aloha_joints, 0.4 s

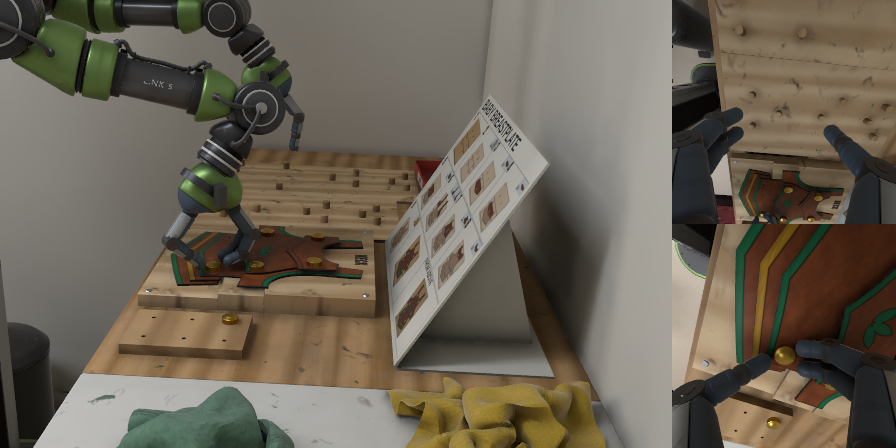R joints -9 -3 80 -12 -113 -19, 358 -197 7, 2 1 -100, 89 45 2, 24, tips 0 -21 130, 12 20 131, -12 20 130. L joints -10 -16 108 -4 -52 -173, 418 166 104, -1 -1 -100, 100 -8 -1, 89, tips 0 53 145, 12 -52 147, -12 -53 146. Torso joints 832. Base. Camera 465 -1261 453, 6 94 -33, 100 -5 4
[-0.178, -0.288, 1.887, -0.075, -0.912, -3.015, 0.70, 0.000, 0.053, 0.145, 0.012, -0.052, 0.147, -0.012, -0.053, 0.146, -0.159, -0.058, 1.391, -0.211, -1.973, -0.325, 0.19, 0.000, -0.021, 0.130, 0.012, 0.020, 0.131, -0.012, 0.020, 0.130, 0.832, 0.000, 0.000, 0.000]

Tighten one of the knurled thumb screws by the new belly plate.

[-0.178, -0.288, 1.888, -0.075, -0.912, -3.014, 0.71, 0.000, 0.053, 0.145, 0.012, -0.053, 0.147, -0.012, -0.052, 0.147, -0.321, -0.173, 1.498, -0.644, -1.605, -1.133, 0.19, 0.000, -0.021, 0.129, 0.012, 0.020, 0.131, -0.012, 0.020, 0.130, 0.832, 0.000, 0.000, 0.000]
